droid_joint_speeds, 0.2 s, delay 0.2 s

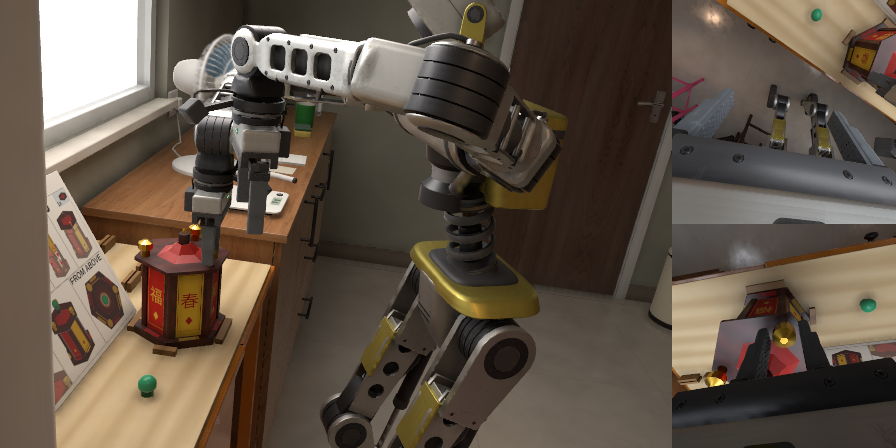R joints 90 19 -103 93 -90 78 -92, 436 -38 911, 0 0 -100, 26 97 0, 33. L joints 118 44 -106 109 -70 87 -118, 406 172 1073, 0 0 -100, 0 -100 0, 110. Torso joints 432. Base. Camera 530 990 1373, -27 -90 -35, -96 24 12

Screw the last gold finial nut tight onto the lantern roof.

[0.00, 0.00, 0.00, 0.00, 0.00, 0.00, 0.00, 1.00, 0.00, 0.00, 0.00, 0.00, 0.00, 0.00, 0.00, 0.00, 0.000, 0.000, 0.000, 0.00]
